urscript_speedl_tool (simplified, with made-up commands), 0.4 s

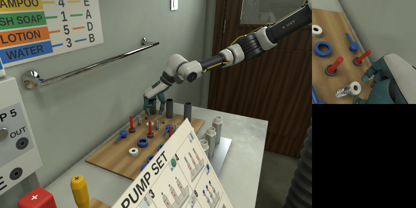R -18 432 825, 1 100 0, -99 0 -14, 20, tips 15 22 124, 15 71 126, 6 43 74, -10 40 66, -21 39 59. Base. Camera 515, -1 43 90, 100 3 0

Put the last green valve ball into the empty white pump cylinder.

speedl(in_tool([-0.161, 0.062, 0.061, 0.01, 0.00, 0.29]), a=5)
rq_move(202)
set_thumb([0.000, 0.000, 0.000])
set_index([0.000, 0.000, 0.000])
set_middle([0.000, 0.000, 0.000])
set_ring([0.000, 0.000, 0.000])
set_little([0.000, 0.000, 0.000])
set_base([0.000, 0.000, 0.000])
